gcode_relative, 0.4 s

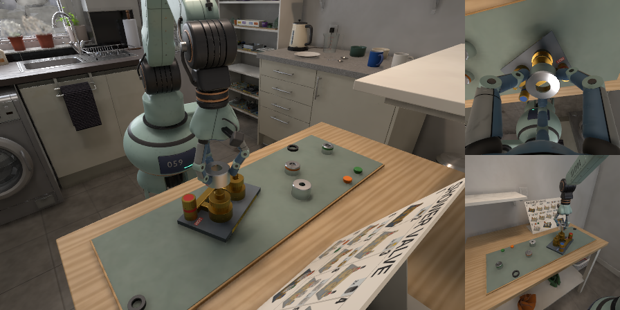R 465 -20 152, -1 1 -100, -49 -87 0, 51, tips 0 -33 146, 29 17 146, -30 17 146. Base. Camera 901 -203 469, -77 39 -51, 46 89 -2

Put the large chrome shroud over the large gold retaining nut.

G91 G1 X0.3 Y1.8 Z-9.5 A0.0 B0.0 C0.0 S36.2
